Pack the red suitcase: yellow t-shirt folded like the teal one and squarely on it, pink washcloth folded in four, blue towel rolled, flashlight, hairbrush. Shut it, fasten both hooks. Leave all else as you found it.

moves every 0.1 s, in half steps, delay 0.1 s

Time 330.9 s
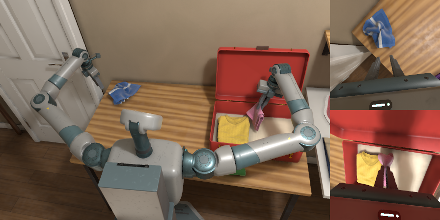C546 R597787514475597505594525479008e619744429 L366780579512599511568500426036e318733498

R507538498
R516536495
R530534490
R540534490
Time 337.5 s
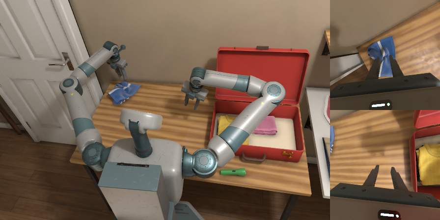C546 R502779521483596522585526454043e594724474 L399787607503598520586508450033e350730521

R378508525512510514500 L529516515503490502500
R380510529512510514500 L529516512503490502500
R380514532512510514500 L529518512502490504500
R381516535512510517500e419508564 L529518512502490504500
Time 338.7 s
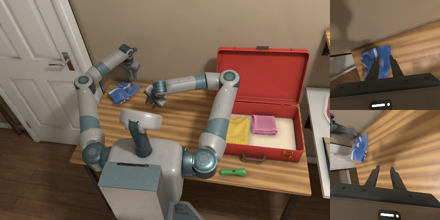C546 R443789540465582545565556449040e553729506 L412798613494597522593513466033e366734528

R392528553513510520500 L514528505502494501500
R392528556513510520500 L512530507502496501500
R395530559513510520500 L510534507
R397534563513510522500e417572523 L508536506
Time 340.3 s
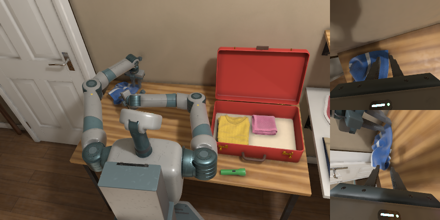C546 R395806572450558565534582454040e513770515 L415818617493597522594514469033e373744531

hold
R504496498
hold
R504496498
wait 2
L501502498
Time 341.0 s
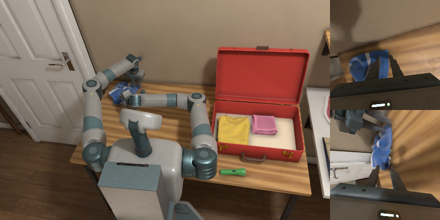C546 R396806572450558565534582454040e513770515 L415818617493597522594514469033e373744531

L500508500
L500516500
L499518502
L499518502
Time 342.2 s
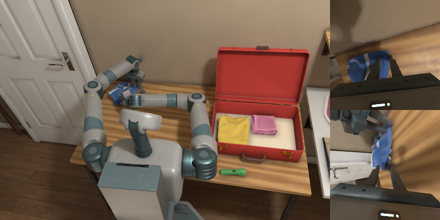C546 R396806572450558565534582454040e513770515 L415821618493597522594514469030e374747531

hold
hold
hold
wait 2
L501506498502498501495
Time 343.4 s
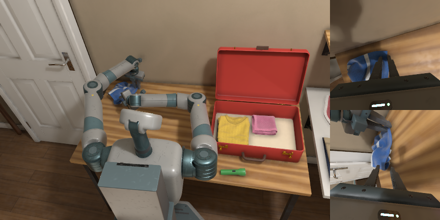C546 R396806572450558565534582454040e513770515 L414822618493597522594514468019e373747531

L490502503
L492502501502500501495
L490502503
L492502501500500500497
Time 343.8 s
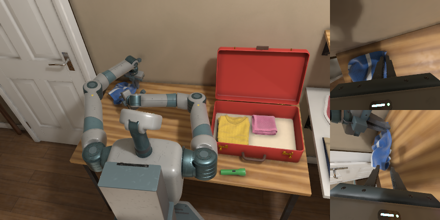C546 R396806572450558565534582454040e513770515 L413822618493597522594514469009e373747531

L492502501
L494504501
L494504501
L496504499
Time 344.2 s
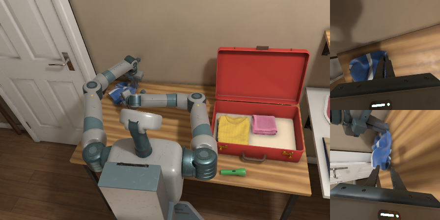C546 R396806572450558565534582454040e513770515 L412822619493597522594514469005e372747531

hold
hold
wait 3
R494504508511504508500e494550491
R487510518521508516500e490592480
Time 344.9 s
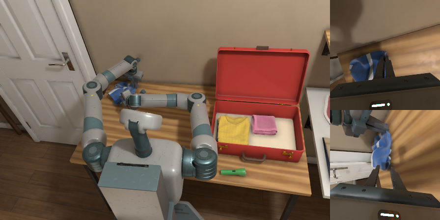C546 R396806572450557565534582454040e513770515 L411822619493597522594514469005e372747531

R482514524524510518500e482610474
R482512524521508516500e479594474
R483508525514506511500e479566479
R483508522e476544485
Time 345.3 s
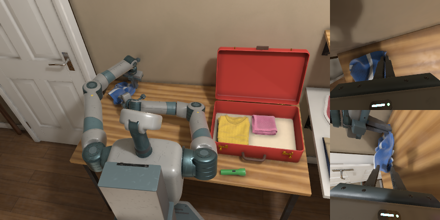C546 R393808576449545573525589463040e511784512 L411822619493597522594514469005e372747531

R483506522e475534486
R484506521e476526489
R487504520e476524489
R488502519e477520490
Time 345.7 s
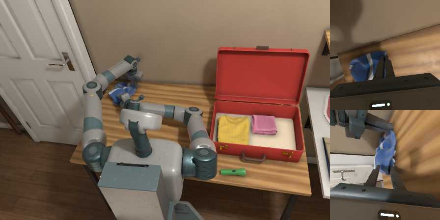C546 R390810580449542575523591464040e507790510 L411822619493597522594514469005e372747531

R492502511e483514492
Re492506497
hold
hold
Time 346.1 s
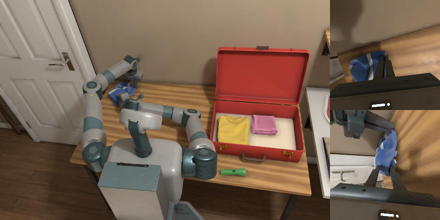C546 R388810582449542575523591464040e504793509 L411822619493597522594514469005e372747531

hold
R501498498500500500490
hold
hold
hold
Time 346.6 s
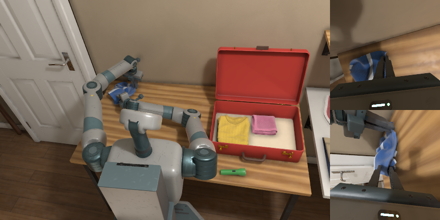C546 R388810582449542575523591464030e504793509 L411822619493597522594514469005e372747531

R501498498500500500490
hold
R501496498500500500490
hold
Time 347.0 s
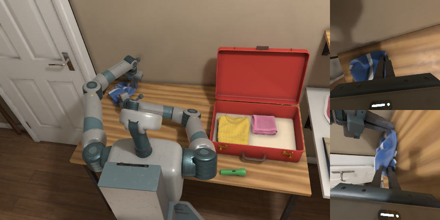C546 R388810582449542575523591464020e504793509 L411822619493597522594514469005e372747531

R501496498500500500495
R501498498500500500495
hold
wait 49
R502484497495496496500 L500470497501500498500
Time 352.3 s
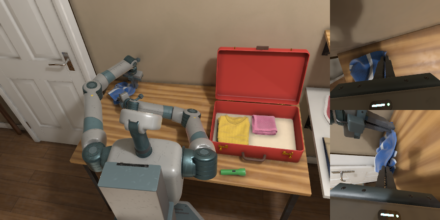C546 R388810582449542575523591464003e504793509 L411822619493597522594514469005e372747531

R504468495489494492500 L501436498502498497500
R505454494485490486500 L502406497504496495500
R507448488485490486500 L506394495505494494500
R508446486486488485500 L505398494505492494500e496454495
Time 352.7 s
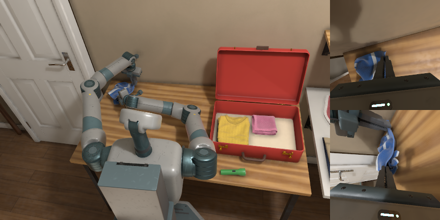C546 R389806582449549570529587460003e504787511 L411812619494597523595513470005e371744530

R509444484489488484500 L502404497506492495500e496452492
R513440482490488483500 L501408496505490496500
R518436476495486481500 L500412493507488498500
R526428469497482480500e519422515 L500414490507484498500
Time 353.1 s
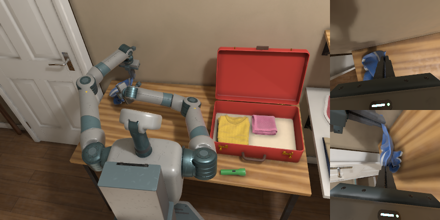C546 R390797579449558564539581457003e505775514 L411797619496596526596511476005e369735529

R532424464499478479500e530416513 L500416487510482497500
R539420459500474477500 L498420483510480497500
R543420457501470478500 L496422479510480497500
R545420457503470477500 L494426478508478496500
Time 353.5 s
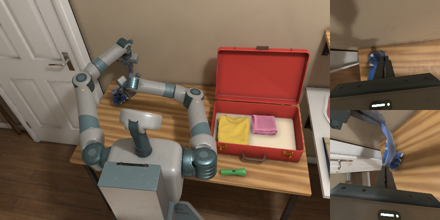C546 R395784574449565557554575463003e509762516 L411783617495595531599510486005e366728527

R549422459504470478500 L495428476508476496500
R548426463504470478500 L497434478508476496500
R547432468504470478500 L498436476510476497500e492464484
R545436477506472479500 L499442479509478494500
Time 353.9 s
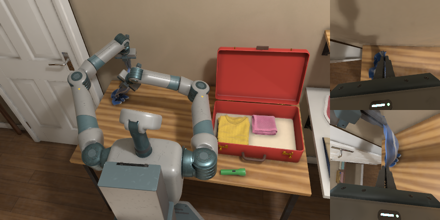C546 R403772567448570550568568475003e516750517 L410772614492594534600508500005e363722524

R545442481509474479500 L499444479509478494500
R543448483511476478500 L499448479509478492500
R545450484513476477500e526450492 L500450477509478492500
R545454484515476476500e524448491 L500452477509478492500
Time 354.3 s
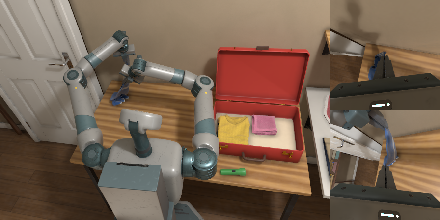C546 R410763564450574546579560489003e521741516 L409763611491592539599504513005e361717521

R546454485517478475500 L498452476510476490500
R546456485519478475500 L498456476510476487500
R546456485522478474500 L498456476510476487500
R546458485522478474500 L499458474509476484500
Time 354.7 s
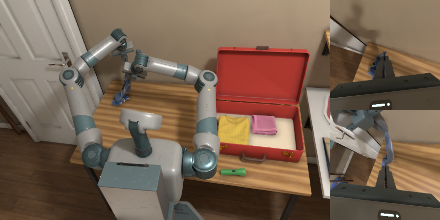C546 R417755562455576547587549506003e526733514 L409756607491590543596497526005e358713519

R546460485522478474500 L501458476509476484500
R545460487522478474500 L501458476509478484500
R544464488521480476500 L500464477508480486500
R532474491515486481500 L500474483507486490500
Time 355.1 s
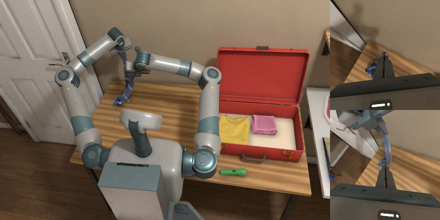C546 R425749560460576551592533523003e530726512 L409749603493588546591487538005e354711516

hold
hold
hold
hold
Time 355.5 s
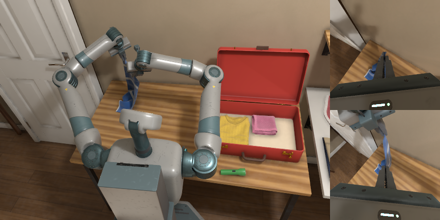C546 R428747560462576553592526528003e532722510 L408747602494587548589483542005e352710514

R502496497
hold
hold
hold
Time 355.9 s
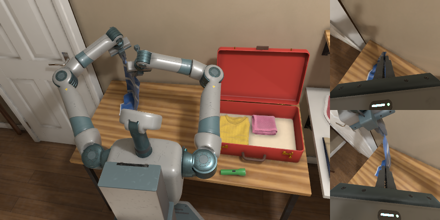C546 R428747560462576553592526528003e532722510 L408747602494587548589483542005e352710514

hold
R515486494508492493500 L501486488502492494500e496492495
R530474490512486484500 L499474482506484489500
R540464487517482478500 L499464474509480484500
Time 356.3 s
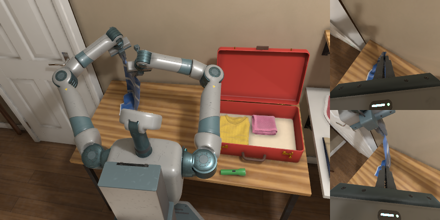C546 R428746560463576553592524530003e532722510 L408746602494587548588482544005e351710514

R542462487517480475500 L501462473508480483500
R540464490513480472500 L499462474508480483500
R540462493512482471500 L500462477505482484500
R538462493509482472500 L500464477506482485500
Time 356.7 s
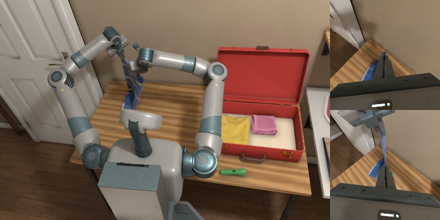C546 R435740558468576556590507542003e536716508 L408740598497585552580471552005e348708511

R536460492508484473500 L500462477506482485500
R536462492508484473500 L501462476506482485500
R536462495506484472500 L501462476505484484500
R538464496507484470500 L504464475505484484500
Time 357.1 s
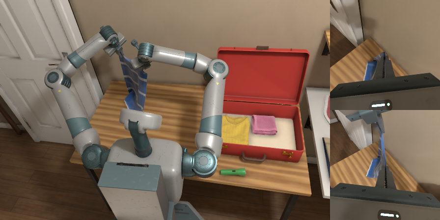C546 R441734558474578557586491551003e537710505 L408734594499584554572463559005e345706509

R537462498507484470500 L504464475505484484500e491488486
R537462498509484472500e500464480 L505464476506484485500
R536462499509484472500 L505462476508484483500
R536462499510484470500 L507464475508484483500
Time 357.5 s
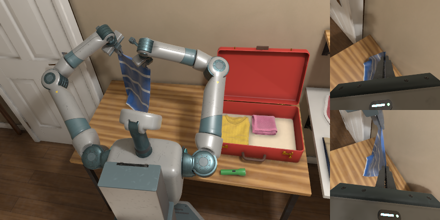C546 R446728558482579558578475558003e537705502 L409729590502582557562454564005e343704506

R536464502509484469500 L508464476506482482500
R535466504509484469500 L508464476506484482500
R535466504509484469500 L511466476506484482500
R535466504510484467500 L511466476508484483500
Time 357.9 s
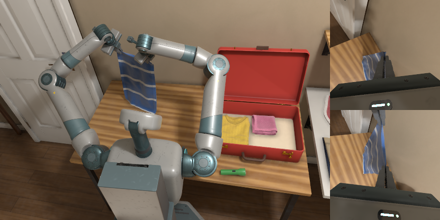C546 R451723559489579561566460564003e536699499 L410723586506580560551446567005e341703504

R534464505510484467500 L512466474509484482500
R532464507510484467500 L512464474509486482500
R533466510508484466500 L512466474507486480500
R532466511509484464500 L512466474507486480500
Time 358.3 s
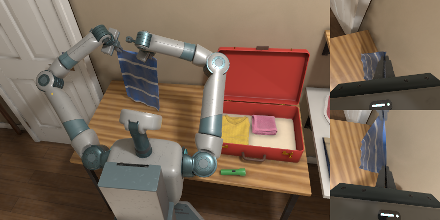C546 R456717560497577564551446567003e536695496 L412717582509576564539438568005e339701502

R532468511509484464500 L515468474507486480500
R530466510509486464500 L515466474510486480500e491490486
R529468512509486464500 L518466473510486480500
R529468512511486463500 L518466473510488480500
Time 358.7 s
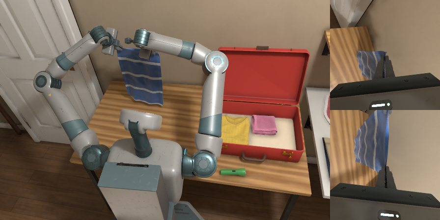C546 R461712562507573568532434568003e534691494 L414712578512572568526431568005e337700500

R526470512509486464500 L517470475509488482500
R520478507507490475500 L512480481507492488500
L507488488
R506494499
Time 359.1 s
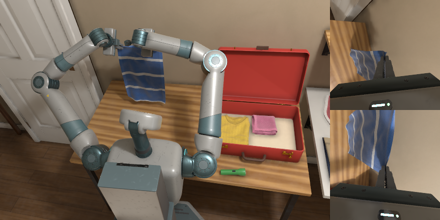C546 R465708564514568572515427566003e533687492 L416708575514567572515426566005e336699497

hold
hold
hold
hold
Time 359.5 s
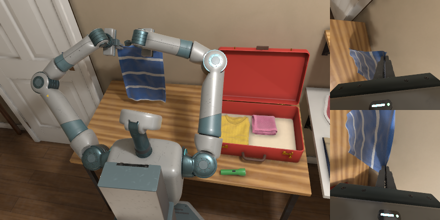C546 R465708565515568572514426566003e533687492 L417708575515567573515426566005e336699497

hold
R502500497
hold
hold
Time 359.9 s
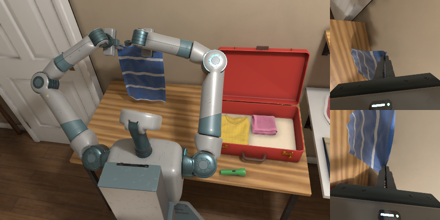C546 R465708565514568572514426566003e533687492 L417708574515567573515426566005e336699497

hold
hold
hold
hold
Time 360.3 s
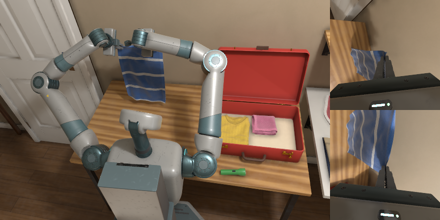C546 R465708565514568572514426566003e533687492 L417708575515567573515426566005e336699497

hold
hold
hold
hold
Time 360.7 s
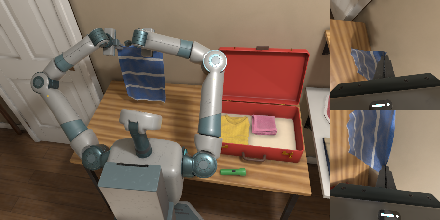C546 R465708565514568572514426566003e533687492 L417708575515567573515426566005e336699497

hold
hold
hold
hold
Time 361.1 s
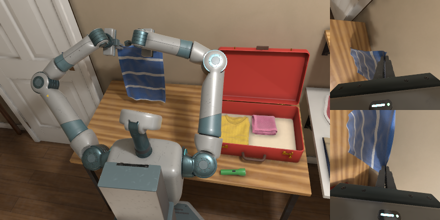C546 R465708565514568572514426566003e533687492 L417708575515567573515426566005e336699497

hold
hold
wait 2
R498494463494500501500e500486490 L498500463494500501500
R494492428489500502500e503466472 L494502428489500502500
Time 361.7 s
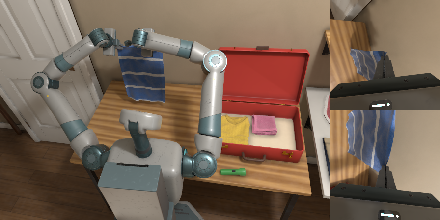C546 R465708565514568572514426566003e533687492 L417708575515567573515426566005e336699497

R492488398486500502500e505452456 L493502400486500502500
R492490391485502504500e504446448 L492502391485500504500
R492494398485502504500e503448447 L493506397485500504500
R493496407485500504500e501458458 L493510407483498502500
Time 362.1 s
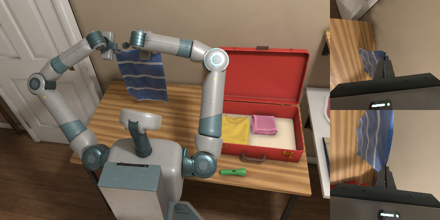C546 R463707552514572568515431571003e534680486 L415709561514572568515430570005e333697493

R490498410483500502500e501466463 L493510410483498502500
R492500408483500502500e501462458 L493510410483500502500
R492502408483500502500e501464458 L491508406484500505500
R491504406485500504500e503472467 L491510406484500505500
